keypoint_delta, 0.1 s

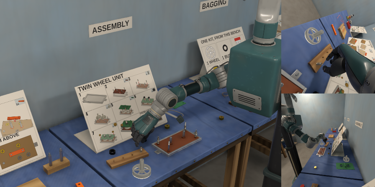R 6 914 1364, -26 94 22, -65 0 -76, 10, tips 15 29 124, 15 64 126, 6 43 74, -10 40 66, -21 39 59. Base. Camera 980, 0 45 89, 100 -1 0

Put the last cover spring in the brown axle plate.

R501504500503500503497500496t500500500i500500500m500500500r500500500l499500499 B500500500
